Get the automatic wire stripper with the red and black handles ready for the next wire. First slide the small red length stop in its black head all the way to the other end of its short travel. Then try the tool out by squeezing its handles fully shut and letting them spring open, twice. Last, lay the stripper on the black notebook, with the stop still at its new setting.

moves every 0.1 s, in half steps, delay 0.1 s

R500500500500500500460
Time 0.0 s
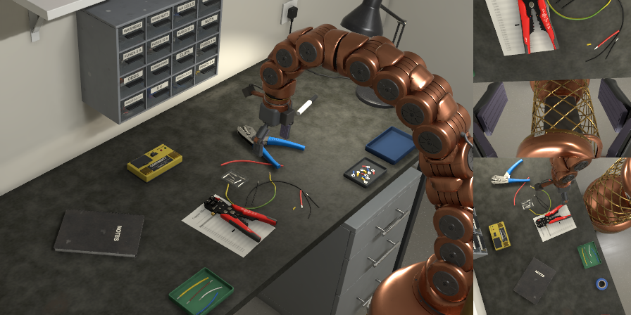C537 R543764612500600500567500574096e585679577

R496506503502500501460
R490516506503498504460
R477538512505496507460
R464560519508494511460
R450582524511494513460
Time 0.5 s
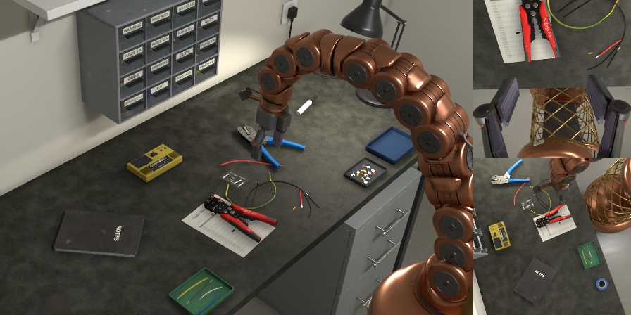C537 R538771614495600503565500576065e582683578

R442596529514492517460
R438606532516492520460
R437606534517490523460
R439600530516492520463
R449588526515492518500
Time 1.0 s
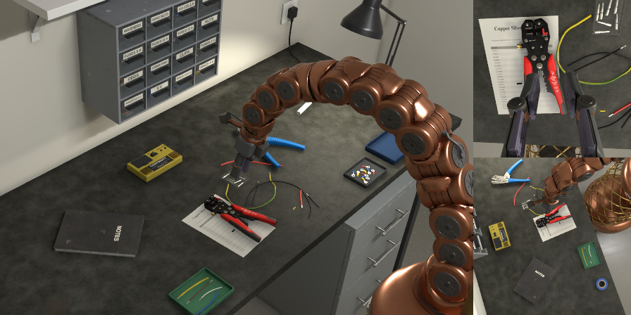C537 R522797623480597514559501581019e572699585

R461564520512494516500
R474544513508496511500
R486522508
hold
R499500502
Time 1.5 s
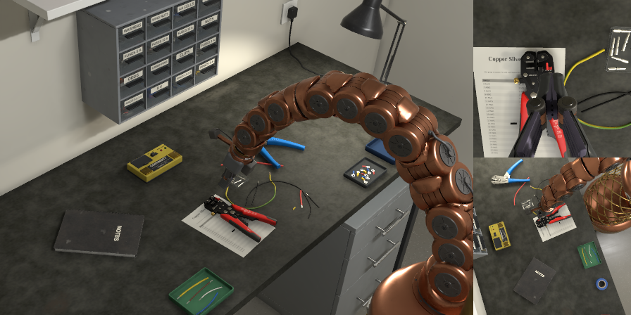C537 R516808626473594519557500582000e568707587

hold
hold
R495506502
R490516506
R482532511
R479540513
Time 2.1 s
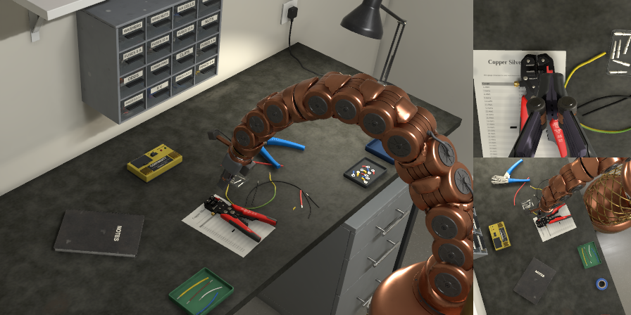C537 R514810627472594519557500582000e566710589

R483540509
R491530504
R496520503
R499518502
R500516500
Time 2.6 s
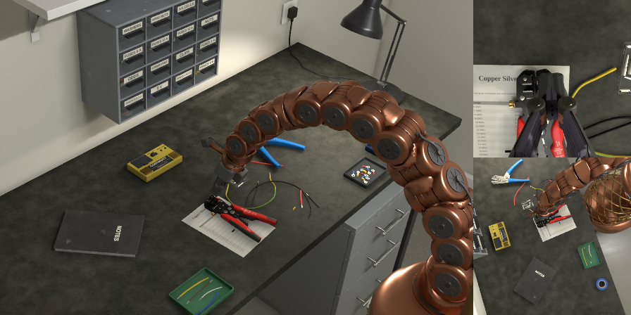C537 R511818629472594519557500582000e563717591

R500514500
R501512498
hold
hold
R502510501
R503510504
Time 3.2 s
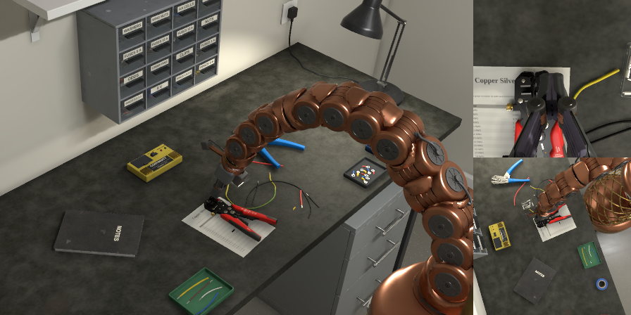C537 R511819629472594519557500582000e563718591

R504510505
R505510507
R505510507
R506510506
hold
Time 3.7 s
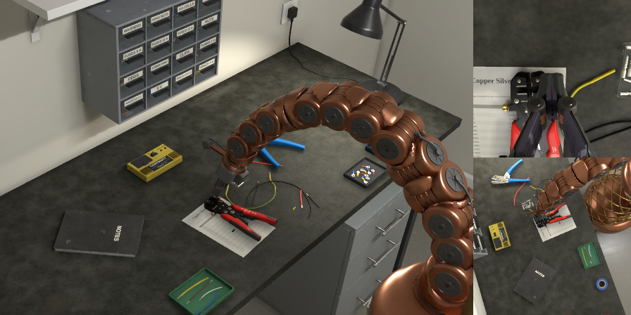C537 R512819630472594519557501582000e563718593

hold
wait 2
R502496501
R504484500501498498540
R514470487499498497540
R526466474497500494540
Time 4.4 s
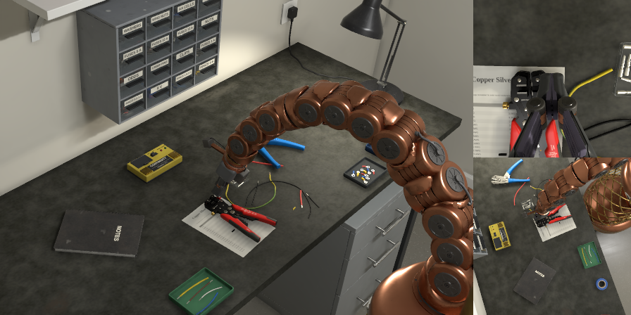C537 R512817630472594519556500583003e565715592

R538476457494500490540
R548494447492500489540
R551504442491500488540
R550510443492500486540
R546516448492500486540
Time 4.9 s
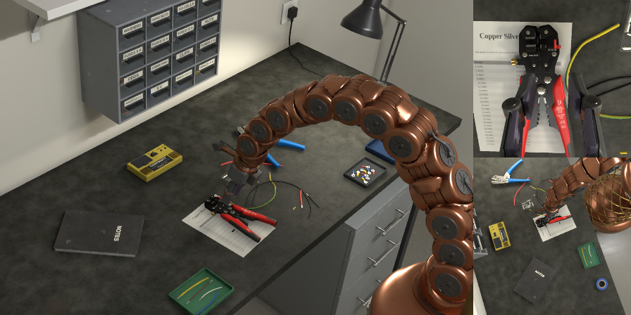C537 R524814618480597513556500583045e568708584

R539522455492500489540
R531522465493500492537
R523520476
R511510488497500496500
hold
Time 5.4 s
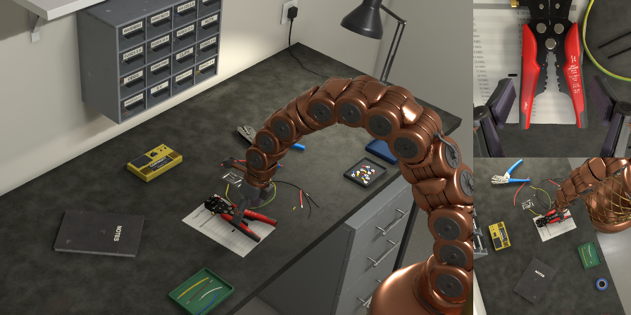C537 R532819608487599509556500583085e569708581

hold
hold
R503506499500502500500
R505514498
R505522498500502500500
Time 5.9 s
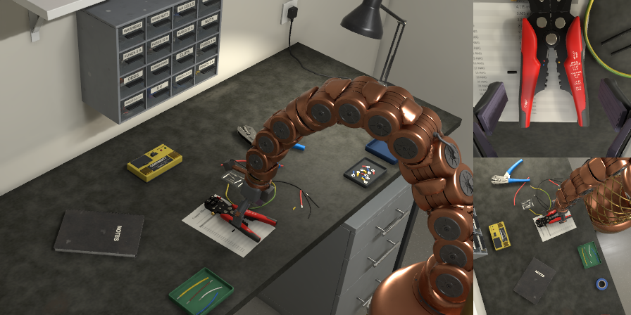C537 R532820608488599509557500582095e568709581

R504528497500502500500
R504526497
R501518498
R500508500
hold
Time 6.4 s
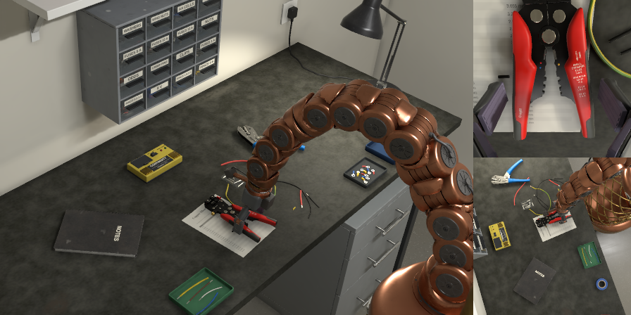C537 R533826607488599509558500582095e566713582

hold
R500496500500500500460
R500494500500500500460
R500492500500500500460
R502490501500500500461
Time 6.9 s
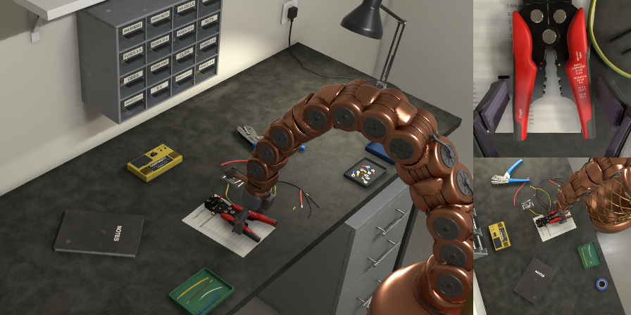C537 R533825607488599509558500582089e567713582

R503492499
R501494498
R501496498
R500498500
hold
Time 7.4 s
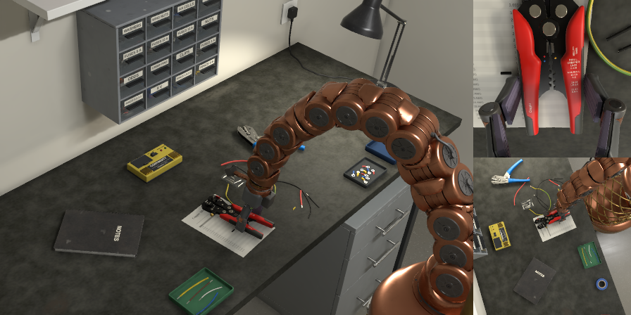C537 R533823607488599509558500582064e567711581

hold
R500502500500500500530
R500506500
R499510502
R499508502
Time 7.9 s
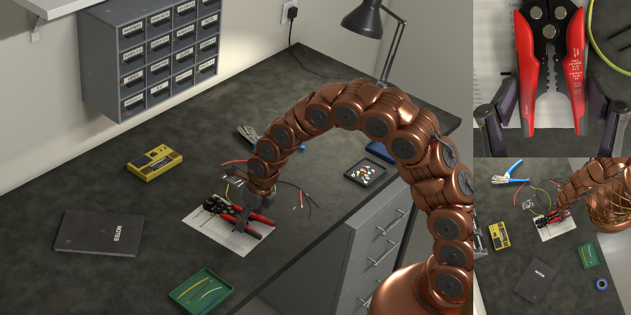C537 R533824607488599509558500582082e567712582

R499506502
R500504500
R500502500
hold
hold
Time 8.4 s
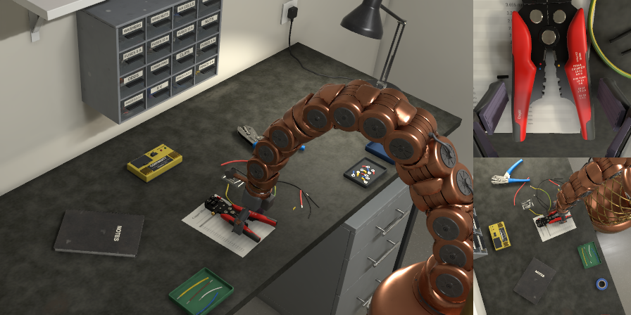C537 R533826607488599509558500582094e567713582

hold
R500498500500500500460
R500496500500500500460
R500492500500500500460
R500490500500500500460
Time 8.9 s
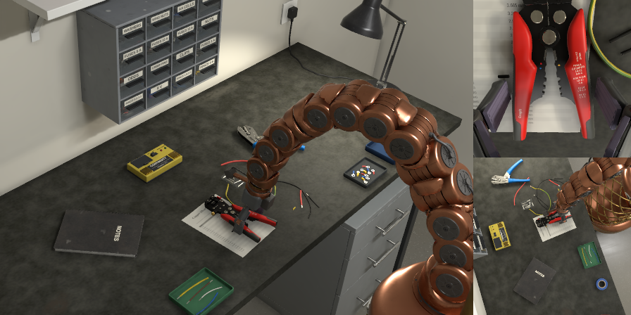C537 R533825607488599509558500582083e567712582

R502492501
R503494499
R501496498
R500498500
hold
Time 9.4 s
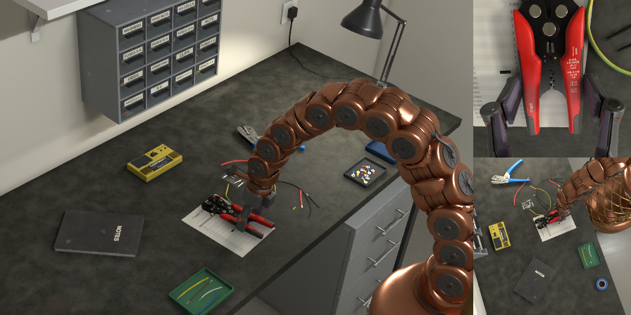C537 R533823607488599509558500582064e567711581

hold
hold
R500502500500500500530
R500506500
R500508500
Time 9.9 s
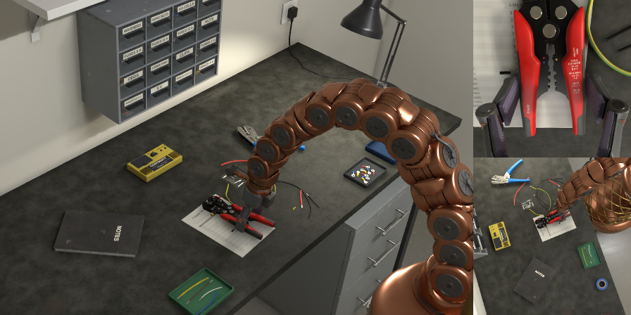C537 R533824607488599509558500582081e567712581

R499508502
R499508502
hold
hold
hold
